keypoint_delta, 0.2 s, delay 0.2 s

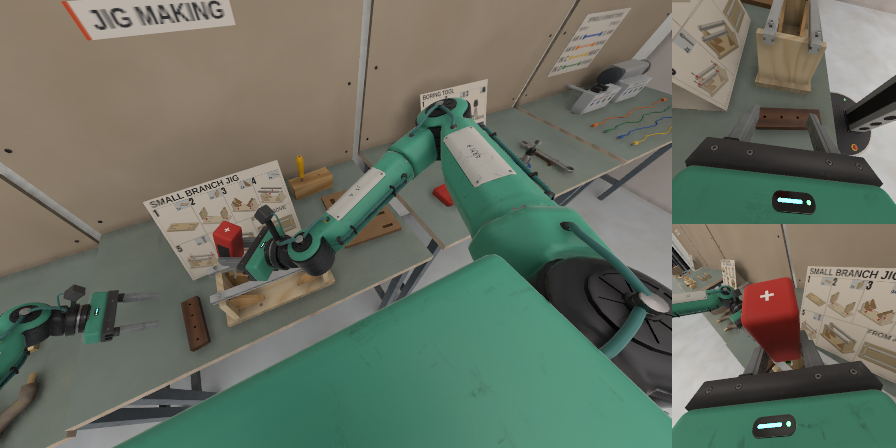R -233 447 268, -91 36 22, 27 10 96, 42. L -496 637 200, 74 58 33, 40 1 -92, 70. Base. Camera 765, 0 79 61, 100 0 0

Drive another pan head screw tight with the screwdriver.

R407486426538551571562542539 L499500499 B500500500
